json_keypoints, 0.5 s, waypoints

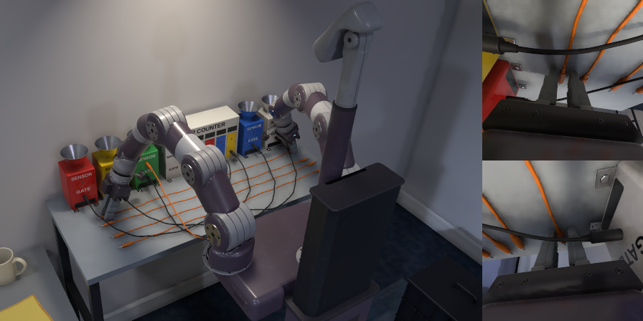R 537 -415 817, 1 -40 -91, 100 2 0, 20. L 512 351 818, -2 40 -92, -100 -3 1, 20. Base. Camera -717 739 1907, 67 -48 -57, -55 -83 7
{"right": {"points": [536.3, -366.2, 926.4, 517.1, -415.2, 816.6, 557.5, -414.3, 816.6]}, "left": {"points": [514.5, 303.1, 928.1, 491.9, 350.2, 818.2, 532.3, 351.6, 817.9]}, "base": [0.0, 0.0, 0.000]}

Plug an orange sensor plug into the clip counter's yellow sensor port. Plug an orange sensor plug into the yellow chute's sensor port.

{"right": {"points": [537.2, -366.4, 921.6, 526.9, -414.9, 811.8, 547.4, -414.5, 811.6]}, "left": {"points": [515.8, 303.7, 923.7, 503.3, 351.4, 813.9, 523.4, 352.0, 813.7]}, "base": [-0.1, 0.0, 0.000]}
